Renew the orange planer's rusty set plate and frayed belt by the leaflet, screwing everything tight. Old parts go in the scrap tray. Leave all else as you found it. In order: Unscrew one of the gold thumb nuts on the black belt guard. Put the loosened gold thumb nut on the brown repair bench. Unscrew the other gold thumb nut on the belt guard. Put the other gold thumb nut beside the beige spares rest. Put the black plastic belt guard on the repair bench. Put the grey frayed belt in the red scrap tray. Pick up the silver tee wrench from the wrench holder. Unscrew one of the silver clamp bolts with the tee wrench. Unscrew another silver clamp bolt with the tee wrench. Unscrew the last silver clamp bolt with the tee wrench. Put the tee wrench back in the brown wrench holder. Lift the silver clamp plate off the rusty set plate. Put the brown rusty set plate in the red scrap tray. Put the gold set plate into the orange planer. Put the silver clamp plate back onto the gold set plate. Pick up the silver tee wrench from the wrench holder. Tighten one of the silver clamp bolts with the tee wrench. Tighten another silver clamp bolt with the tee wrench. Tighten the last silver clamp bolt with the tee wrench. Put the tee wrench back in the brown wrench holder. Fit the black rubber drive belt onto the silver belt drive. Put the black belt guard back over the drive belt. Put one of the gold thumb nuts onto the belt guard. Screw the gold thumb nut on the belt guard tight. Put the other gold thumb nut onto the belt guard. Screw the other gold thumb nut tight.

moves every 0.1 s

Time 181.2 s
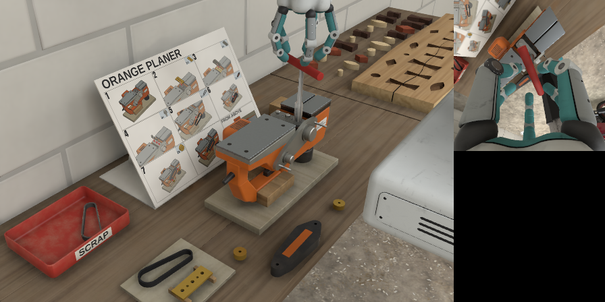C533 R535594488500600500568500427055t500465647i534489646m521529646r479529646l467489646e577471418

R501525500
R502523499500491500500
R502512498500473500500
R503502497500458500500
R504499497501450500500
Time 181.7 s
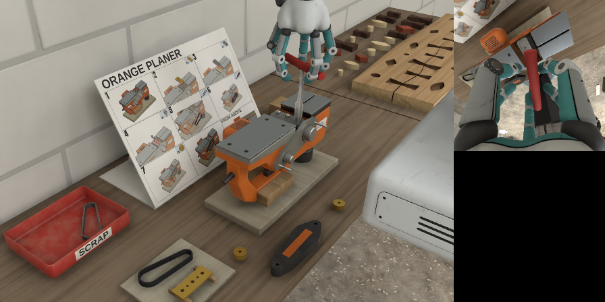C533 R535603487500600500589500455055t500465647i534489646m521529646r479529646l467489646e575473422

R505499497500447501500
R505499498500447501500
R505499499500447500500
R505499500500448500500
R505499501500449500500
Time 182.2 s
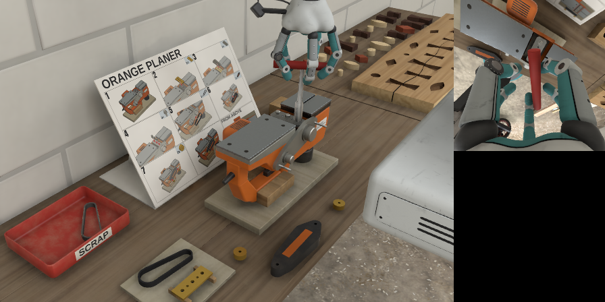C533 R537603486500600500588500548055t500465647i534489646m521529646r479529646l467489646e576472421

R505499502500448500500
R505499502500447500500
R504499502500447500500
R503499503500447500500
R502499503500447500500
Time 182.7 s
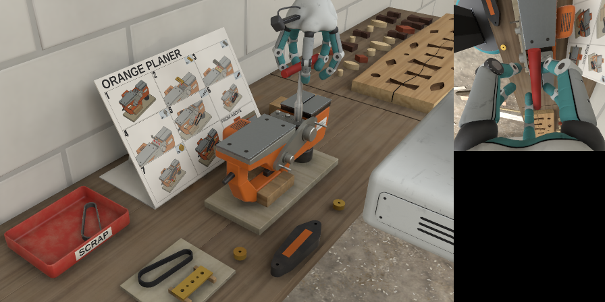C533 R539602488500600500510500600055t500465647i534489646m521529646r479529646l467489646e576472421

R502500504500447500500
R501499504500447500500
R500499503500447500500
R499499503500446500500
R499499503500446500500
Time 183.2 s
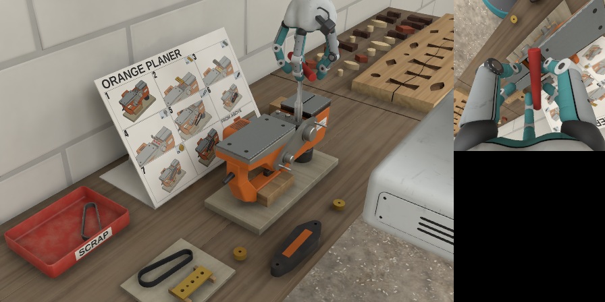C533 R539602490500600500422500563055t500465647i534489646m521529646r479529646l467489646e576473423

R498499502500447501500
R497499501500447501500
R497499501500447500500
R498499500501447500500
R497500499501447500500
